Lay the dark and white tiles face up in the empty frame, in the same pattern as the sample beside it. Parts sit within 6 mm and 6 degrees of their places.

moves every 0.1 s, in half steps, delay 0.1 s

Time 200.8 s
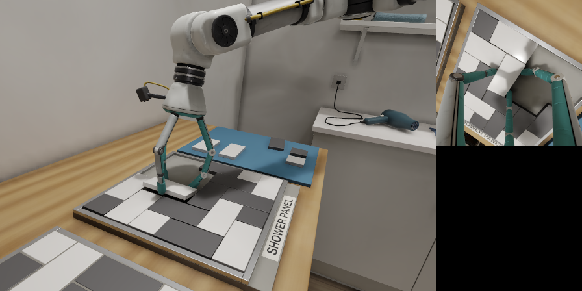C521 R483568373491598482539520590062t500461699i531519699m468519699e572465411

Rt500499500i501500500m499500500
Ri501501500m498501500
Rt500498500i502501500
Rt500498500i503501500m497502500
Ri503502500m496503500
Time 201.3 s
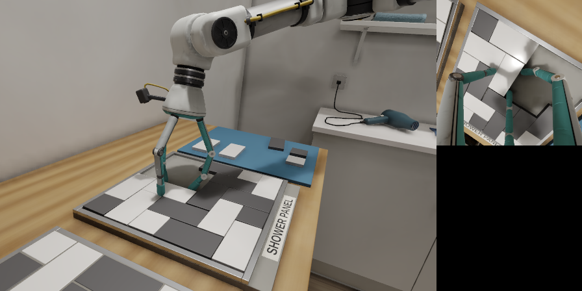C521 R482568372491598482539520590066t500458700i533520699m468519699e572465411

Rm495503500
hold
Ri501500500m496502500
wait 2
R503488499t500499500i501501500m496502501
R504478499
R511468510502494501500
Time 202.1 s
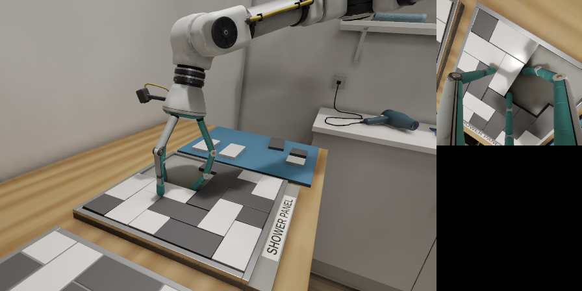C521 R483567373491598482539520590074t500456700i536522699m461523700e573465411

R522464524503486499500t500499500i502501500m500500499
R543468550505470497500m501499500
R562476575505456497500e550482527
R581484600507442498500
R594490614507434498500
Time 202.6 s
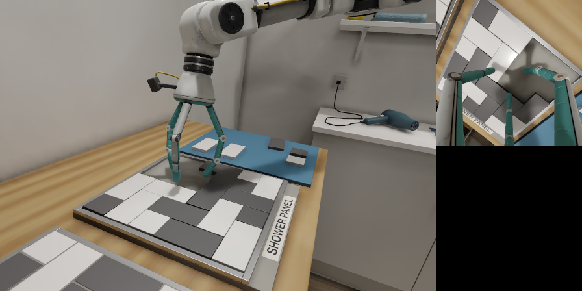C521 R491562383495598483521518596075t500456700i538522699m461522700e580462415

R602496621509430499500
R603496624509428499500
R605496624510426501500
R605496624510426501500
R607496625510426501500e591496525
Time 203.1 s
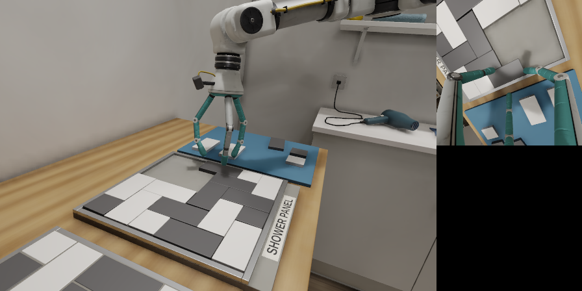C521 R511562407502599488474512596075t500456700i538522699m461522700e598462421

R607496625510426501500
R607496625508424502500i501500501
R607496625508424502500
R607496625507426504500
R607498625509426505500
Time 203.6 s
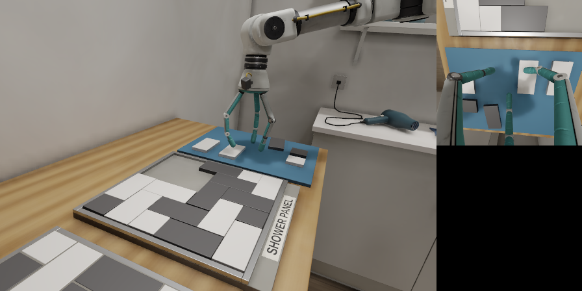C521 R532562432504600495431506573076t500456700i539523700m461522700e617462424

R604502620506428506500e590504502
R600504614506432506500
R586506597504442506500
R571506580505452504500
R549504556503466503500
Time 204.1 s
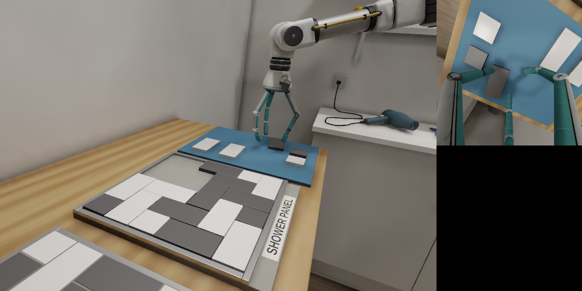C521 R550563454501600499407501538076t500456700i539523700m461522700e633463424

R533502536504478501500
R518500516502488501500
R509498505
hold
hold
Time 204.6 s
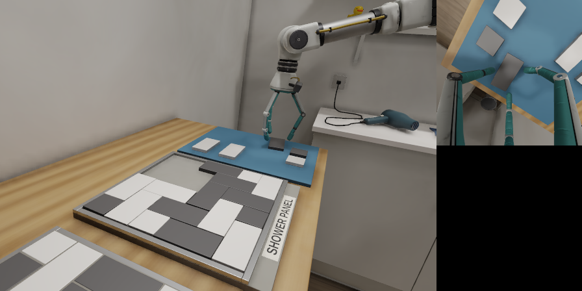C521 R554564459500600500404500528076t500456700i539523700m461522700e635463424

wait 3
R499506496500498500500
R498516493
R498526493
R499530496
R501526496
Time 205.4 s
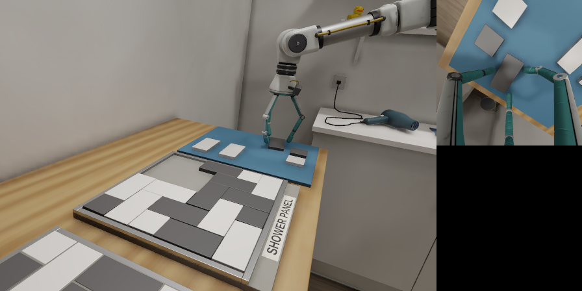C521 R553567458500600500404500528076t500456700i539523700m461522700e634464424

R501518496
hold
hold
hold
Rt500505500i496497500m505498500
hold
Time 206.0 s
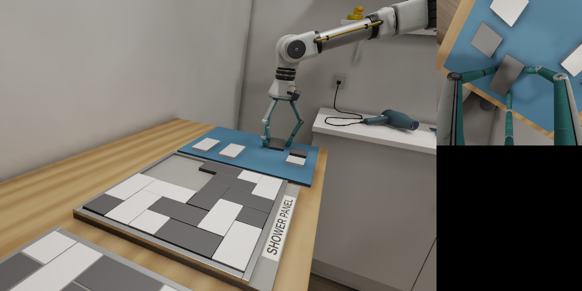C521 R553570458500600500404500528076t500456700i538522700m462522700e633464424

R503498497500500500500t500505500i496497500m505498500
Rt500501500i499500500m501499500
Rt500505499i494497499m505496499
Rt500506499i492496499m507495499
Rt500507499i493495499m508495499
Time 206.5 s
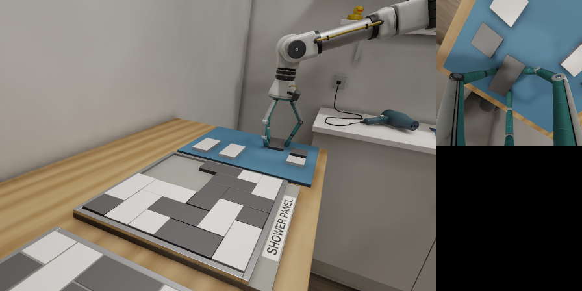C521 R553570458500600500404500528064t500461699i532520699m468520699e634464424

Rt500507499m507495499
Ri497495499m505495499
Rm503495499
Ri498495499
hold
Rm502494499
R498492493
R492482487
R476468469499502497500
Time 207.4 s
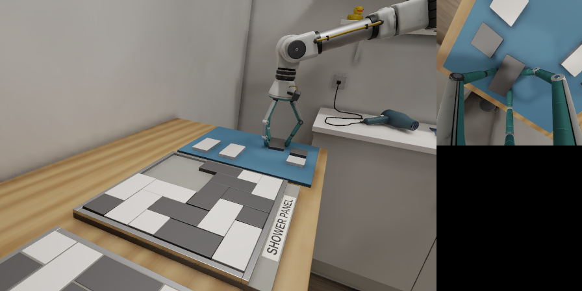C521 R553570458500600500404500528061t500461699i531519699m470519699e634464424

R456458446499502496500i499495500m502494500
R433456420498504493500e446486506
R415464397499506491500e421486504
R402474380497506491500e405486501
R396484372497506491500e394490497
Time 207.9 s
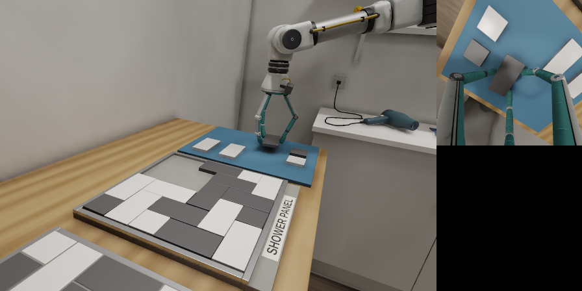C521 R543563446504600499405504530062t500461699i532519699m470519700e624462425

R393492369497506491500e383492492
R393494369497508491500e373496484
R391496368497508491500e371498477
R393496369497508491500e367500470
R393498369495506490500e367504462
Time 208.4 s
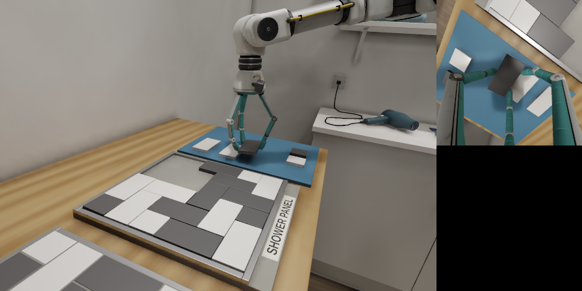C521 R522562422510599497407511534062t500461699i532519699m470519700e600461422

R391498368497506491500e364504452
R394498371496506492500e367506444
R399500375496506492500
R410500387496506492500
R424502402496506494500
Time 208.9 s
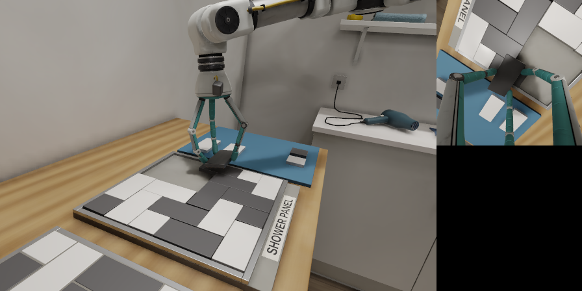C521 R501562398516598494409517538062t500461699i532519699m470519700e575462412

R442500427
R462498450499504497500
R480498470
R490496484
hold
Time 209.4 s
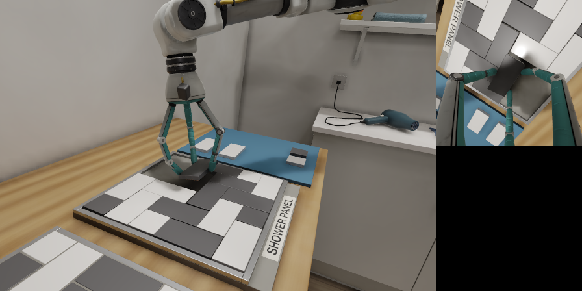C521 R492563386519598492411521540062t500461699i532519699m470519700e565463406

R499496496
hold
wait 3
R503504499500498500500e499516502
R504512501e498518499
R504518501
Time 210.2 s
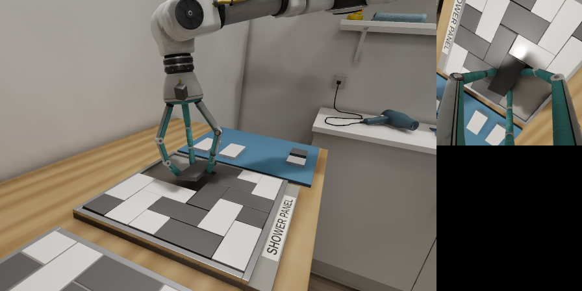C521 R491564385519598492410521539062t500461699i532519699m470519700e565465406

R502518501
R503516497
R503514497
R501510496
R501506496t500505499i500496499m501496499
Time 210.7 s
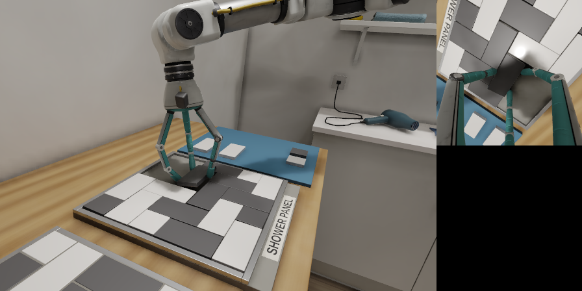C521 R492567386519598492410521539062t500461699i532519699m470519700e565467405

R501502496t500502500i500499500m500499500
Rt500499500i501500500m499500500
Rt500499500i501501500m499501500
Rt500499500i502501500m498501500
Rt500498500i503502500m497502500
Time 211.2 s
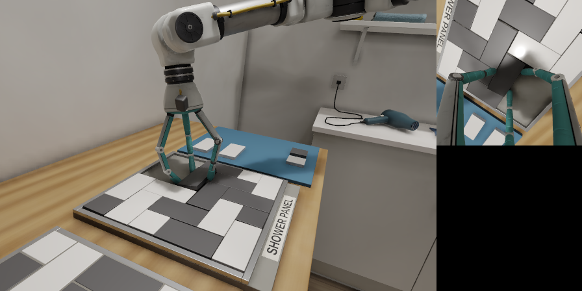C521 R492568386519598492410521539064t500459699i532519699m469519699e565467405

Rt500497500i504502500m495503500
Rt500498500i505503500m495503500
Rm495503501
Rm496503501
Ri503501501m496503501
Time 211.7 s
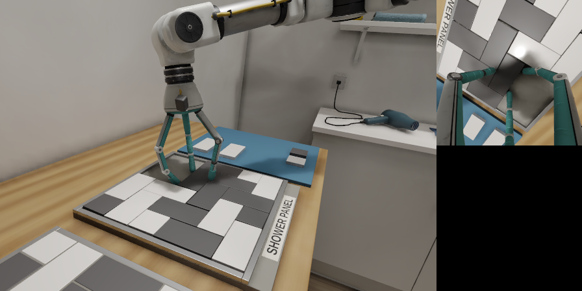C521 R492568386519598492410521539072t500456700i537522699m465521700e565467405

Ri501500501
Rm496503501
Rm496503501
Ri499500500
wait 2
R506490506t500499500i502501500m493504500
R513480519499500502500m492504500
R524470543501500504500
R537464569504500508500i501500500m500499500
R551468596505500512500m503498500
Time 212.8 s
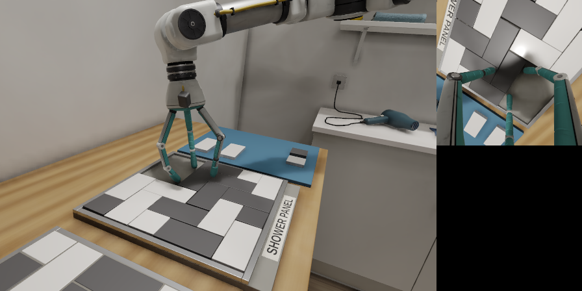C521 R494565390518598492410519539079t500456699i538523700m457525700e570465409

R563474619506502514500m504497500e599484557
R568484633508502515500e604488555
R571492638508502515500e604494548
R570500634508500515500e602500541
R566502628508500515500e592502534
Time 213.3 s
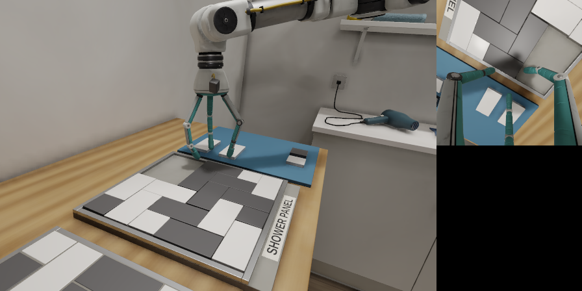C521 R505562413508600496409509541076t500456699i539523700m461522700e589463419

R557504609506500513500
R547504589507502511500
R533504561
R521502538
R513500519501500503500
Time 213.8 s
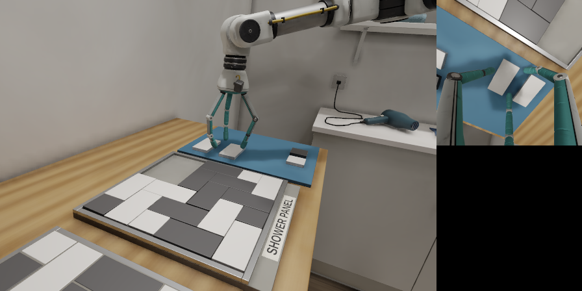C521 R514563433501600500409501541076t500456699i539523700m461522700e602464422

hold
hold
hold
R501496498
hold
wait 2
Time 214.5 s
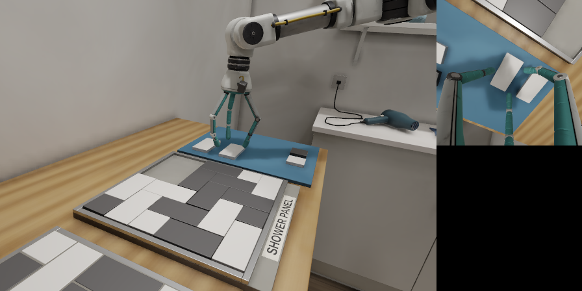C521 R515564435500600500409500541076t500456699i539523700m461522700e603464423

R501506496
R502516494
R502526494
R502530494
R501526496
R501518496
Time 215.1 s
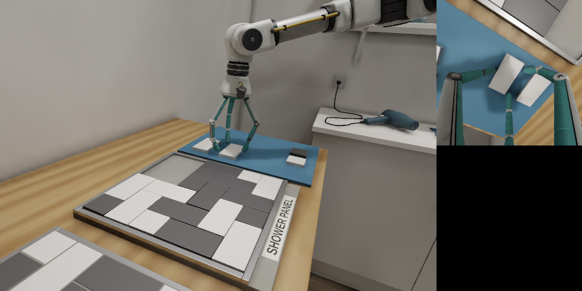C521 R515568434500600500409500541076t500456699i539523700m461522700e602466422

R501508498
hold
hold
Rt500503500i498498500m503499500
Rt500505500i496497500m505498500
Rt500505500
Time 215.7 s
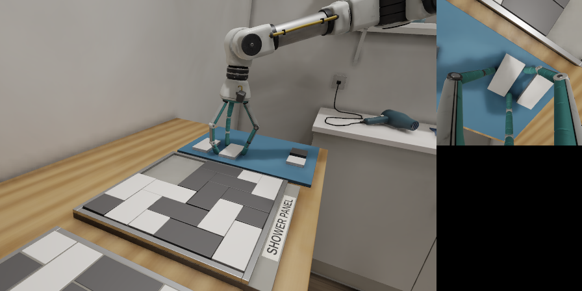C521 R515570435500600500409500541072t500458700i537521700m463521700e601466422

Rt500505500i495498500m504497500
Rt500502499
Rt500505499i493496499m507496499
hold
Rt500507500i495495499m507495499
R501498496t500508499
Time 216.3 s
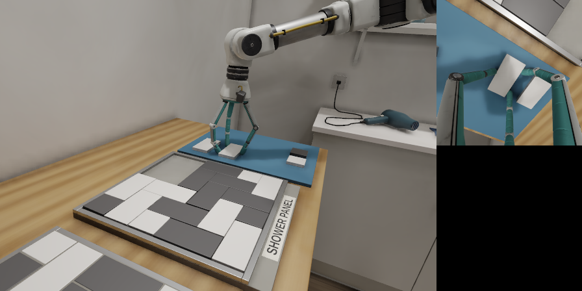C521 R515570434500600500409500541062t500461699i531519699m469519699e601466422

Ri497495499m503495499
Rt500507499
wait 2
R498488493500504500500i498494499
R492476487500512500500
R479462472499524497500
R467454458499538496500m501494500
R454458441498554493500e446482485
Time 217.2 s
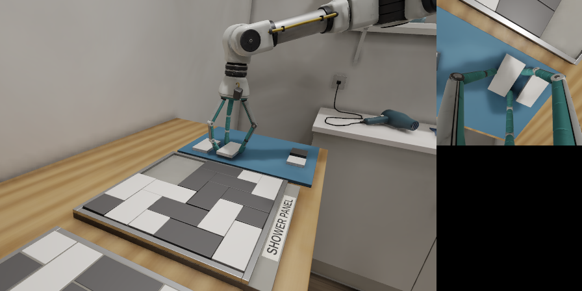C521 R512566432501600499413501550062t500461699i532519699m469519699e599465422

R442468431496566492500
R437480423494574494500
R433488420492578493500
R435492420491580495500
R436496418491580495500
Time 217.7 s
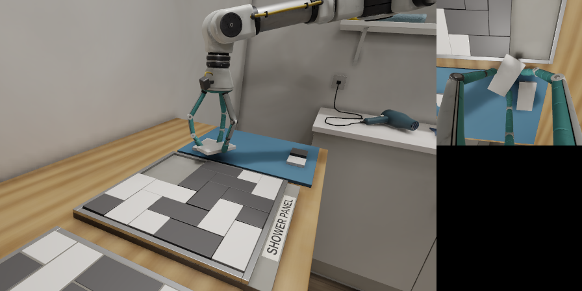C521 R501562418504600494446507584062t500461699i531519699m469519700e586464418

R435496420490580497500e442504473
R436496418489578496500
R435496420490578499500
R438498419489578501500
R441500422489576501500
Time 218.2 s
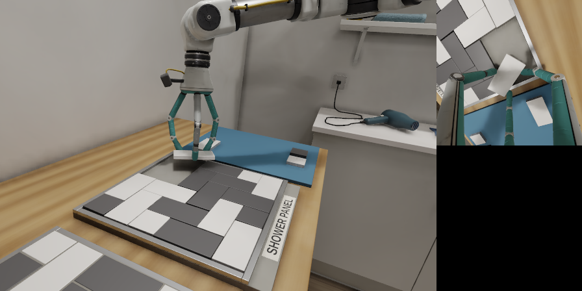C521 R487562403501599486495514599062t500461699i531519699m469519700e576464413

R446500426489572501500
R451500436491564501500e474504483
R461498445493552502500
R472498462495536503500i499495500
R483498474497524503500
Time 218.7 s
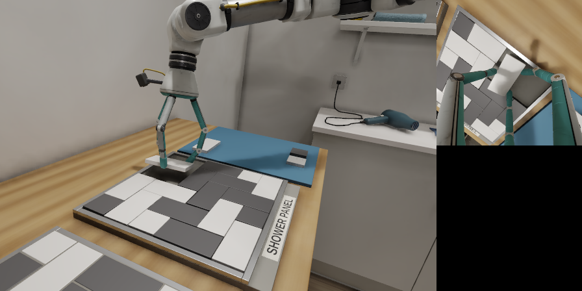C521 R477563391493598481534520592062t500461699i531519699m469519700e571465410

hold
hold
hold
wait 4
R501504496501500498500
R503510497
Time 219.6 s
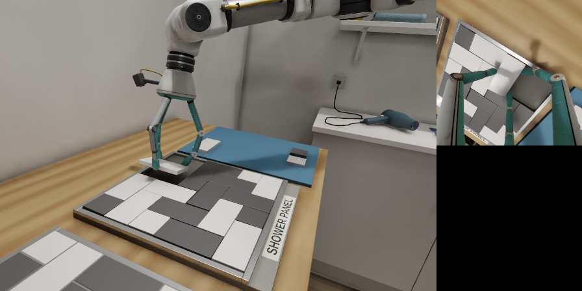C521 R476563389491598481539521590062t500461699i532519699m469519700e571465410

R501516496
R503518497
R503518497
R503514497
R501510496
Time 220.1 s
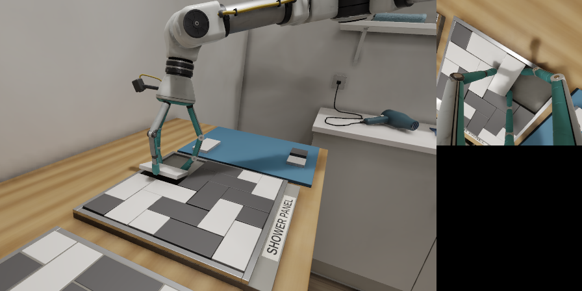C521 R476567389492598481539520590062t500461699i532519699m469519700e570467409

R501506496t500505499i499496499m501496499
Rt500502500i500499500m500499500
Rt500499500i501500500m499500500
Rt500499500i502501500m499501500
Rt500499500m498501500
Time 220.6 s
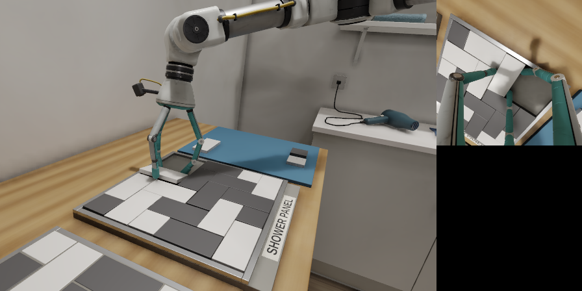C521 R476568389492598481539520590064t500459700i532519699m469519699e570468409

Rt500498500i503502500m497502500
Rt500497500i504503500m495503500
Rt500498500i505503500m495503500
hold
Ri504502501m496502501
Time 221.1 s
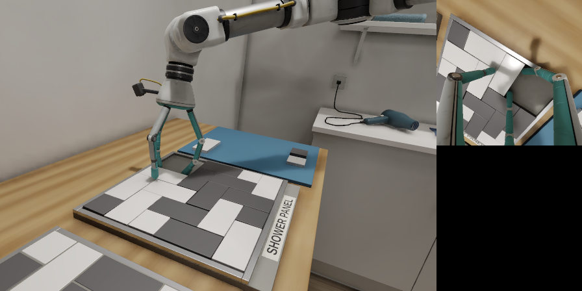C521 R476568389492598481539520590072t500456700i536521699m464521699e570468409

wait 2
R503488503501496498500t500499500i504502500m495502500
R505478510501490498500i505502500m495502500
R510468528503476499500
R515464545504462499500i499499500m501499500
R522468564506446500500m502499500e502486501
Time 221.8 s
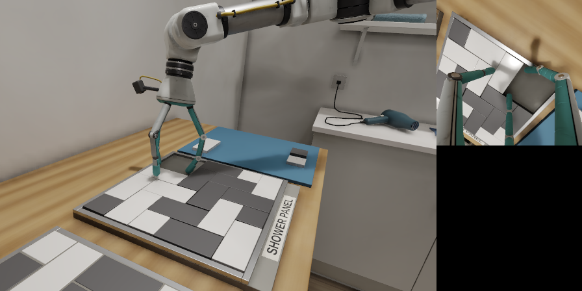C521 R477565392494598481533519592080t500456700i541524699m459524700e570467409

R526474576509434499500
R530484583511426499500
R531492586511422499500
R533496588512420502500
R532496590512420502500
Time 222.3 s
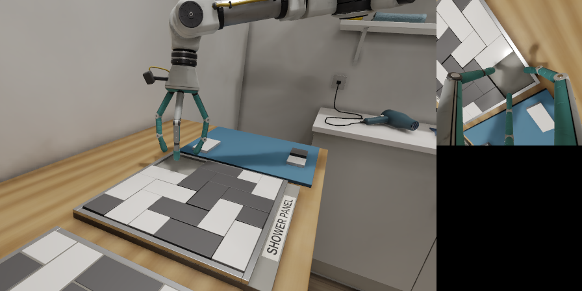C521 R483562407502599486490514599077t500456700i539522699m461523700e571465410

R532496590511420504500
R534496591511420504500
R534496591509420505500e522500511
R534498591508422507500
R533500586508424507500
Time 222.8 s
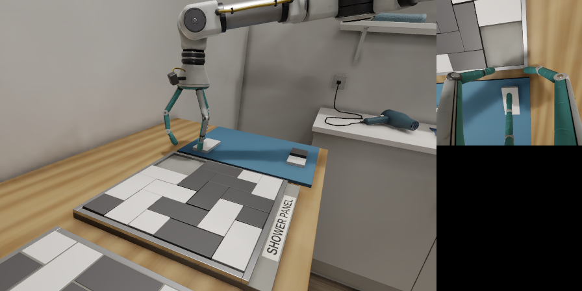C521 R489562426504600494441507580077t500456700i539522699m461523700e575466412

R532502582508428507500
R530504571506438506500
R523504558504448506500
R517504539503464503500
R512502523501476503500
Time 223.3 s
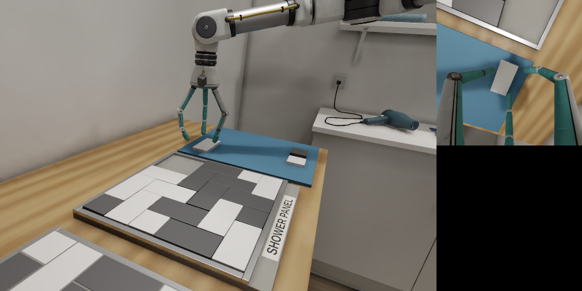C521 R494563441501600499413501549077t500456700i539522699m461523700e580467415

R507500511
hold
hold
hold
hold
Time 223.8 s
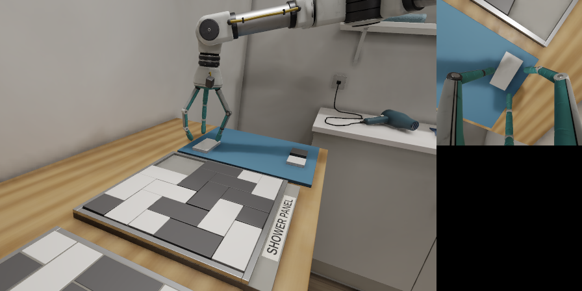C521 R495564443500600500409500542077t500456700i539522699m461523700e581467415

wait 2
R504500493502498501500
R505504491
R505514491
R505520491
R502526492
R502524494
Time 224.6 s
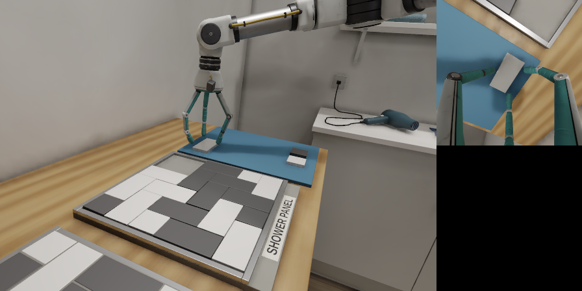C521 R496567442500600500409500541077t500456700i539522699m461523700e581469415

R501518496
R501512496
hold
hold
hold
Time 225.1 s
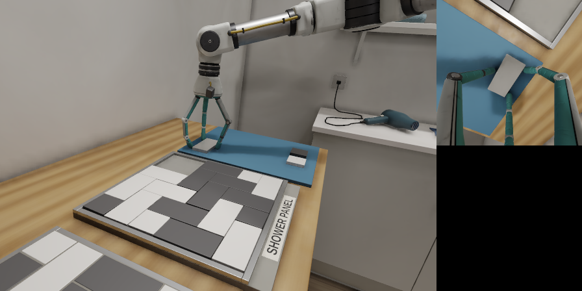C521 R495570442500600500409500541077t500456700i539522699m461523700e581470415

Rt500505500i496498500m504497500
hold
Rt500505500i496498500m504498500
Rt500504500i496498500m505498500
hold
Rt500506499i493496499m507496499
hold
Rt500508499i494495499m506495499
